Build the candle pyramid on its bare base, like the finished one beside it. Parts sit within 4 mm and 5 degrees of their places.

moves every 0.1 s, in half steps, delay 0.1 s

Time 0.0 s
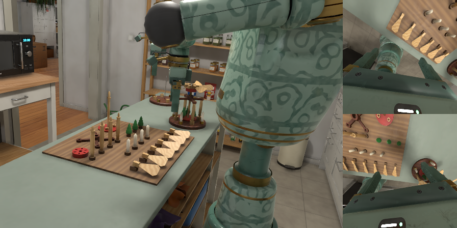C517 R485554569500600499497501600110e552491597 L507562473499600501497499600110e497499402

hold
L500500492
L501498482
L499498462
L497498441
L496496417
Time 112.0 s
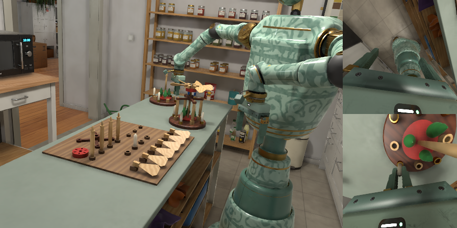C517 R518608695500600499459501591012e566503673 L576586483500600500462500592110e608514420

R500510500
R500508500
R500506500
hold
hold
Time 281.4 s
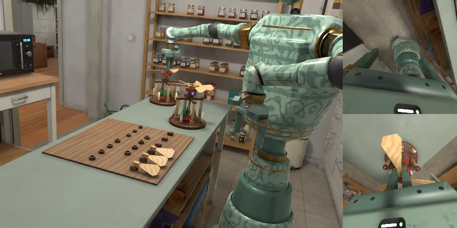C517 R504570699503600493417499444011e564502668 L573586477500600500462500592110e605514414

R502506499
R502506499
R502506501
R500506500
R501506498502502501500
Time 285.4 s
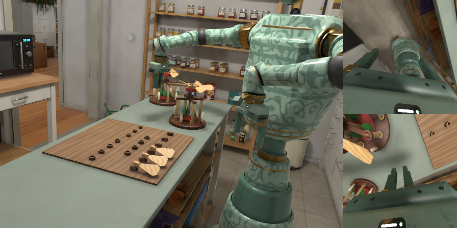C517 R489580605497600503438501421020e542513654 L573586477500600500462500592110e605514414

R498522389500490500500
R496522388499490502500
R498522389499490502500
R500522389499490502503
R500524387499490502500
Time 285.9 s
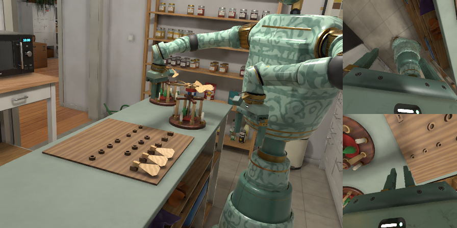C517 R488586576496600503446500416020e528521636 L573586477500600500462500592110e605514414

R502526388501490502500
R502526388501490502500
R506528389499490502500
R508528390499490502500
R509532392499490502500
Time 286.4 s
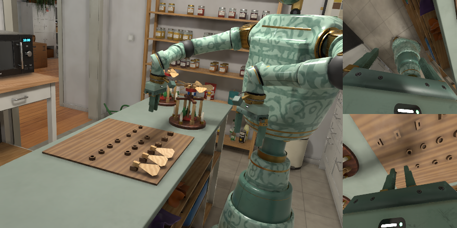C517 R489593546494600504454501411023e520528611 L573586477500600500462500592110e605514414

R509532392499490502500
R513536393499490502500
R515538394499490504500
R515540400499492504500
R513540408499492502500
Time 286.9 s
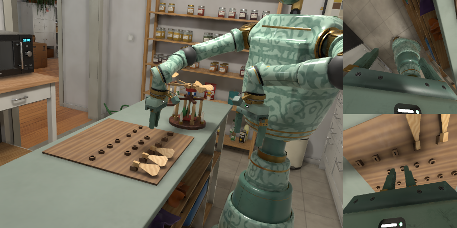C517 R492602518493600504462501407023e522534583 L573586477500600500462500592110e605514414

R509536430499494502500
R505530456499496502500
R501522482
hold
R500502500
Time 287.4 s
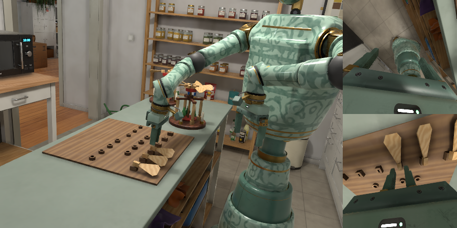C517 R494610502492600503466501406023e530537563 L573586477500600500462500592110e605514414

hold
hold
R499510502498500499500
R501522502499498498500
R502528501499498498500
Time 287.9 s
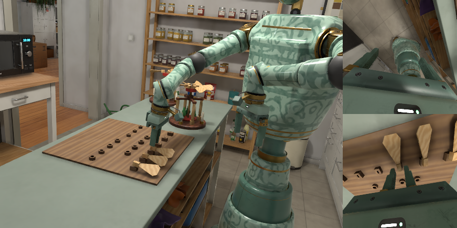C517 R494611502492600503466500406023e530537563 L573586477500600500462500592110e605514414

R502526501
R501518502
R500508500
hold
hold
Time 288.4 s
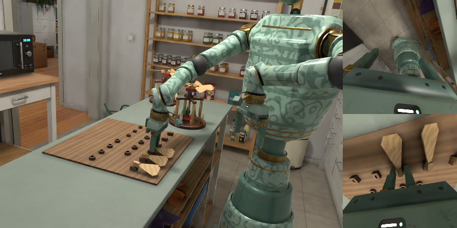C517 R494617502493600502467500406023e532539561 L573586477500600500462500592110e605514414

hold
R499498502500500500486
hold
hold
hold
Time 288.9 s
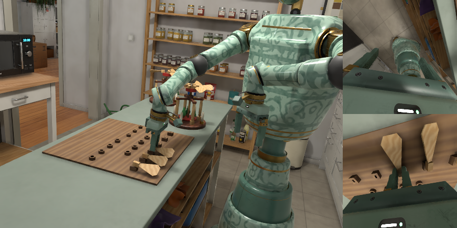C517 R494617502493600502467500406011e532539561 L573586477500600500462500592110e605514414

R502494501
R502482501500500500497
R501472504500502500500
R499466510500504500500
R497466532498508499500e471486550
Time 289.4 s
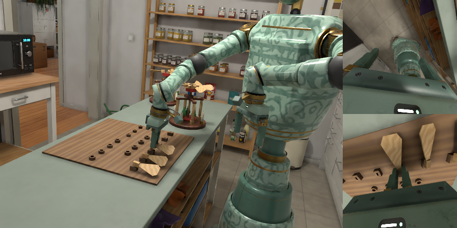C517 R494613503493600502466500406011e531538563 L573586477500600500462500592110e605514414

R497464560498514499500
R493464588500520500500
R492466604501524498500
R490468610499528498500
R491468612499528498500
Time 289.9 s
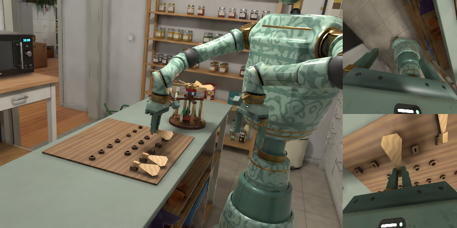C517 R493604522493600502452499412011e523535584 L573586477500600500462500592110e605514414

R493470613501528496500
R493470613501528496500
R493470613501528498500
R493470615501528498500
R493470615501530498500
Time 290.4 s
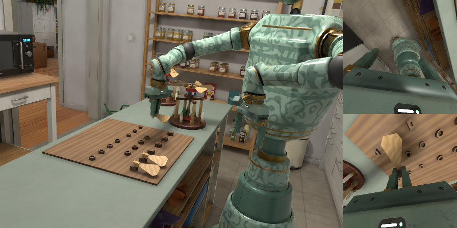C517 R490596550495600503432499427011e521530612 L573586477500600500462500592110e605514414

R495470613499530498500
R495468613499530498500
R495468613501528498500
R496468611501528498500
R496468611501528498500
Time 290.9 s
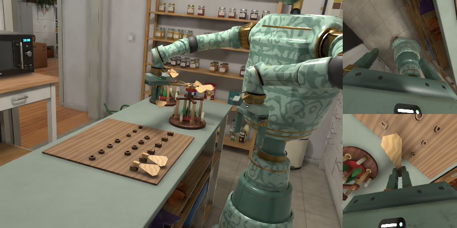C517 R489588579497600503415499447011e529522636 L573586477500600500462500592110e605514414

R498468610498530499500
R498470610498530499500
R500470611500528500500
R500470611501528498500
R502472611501528498500
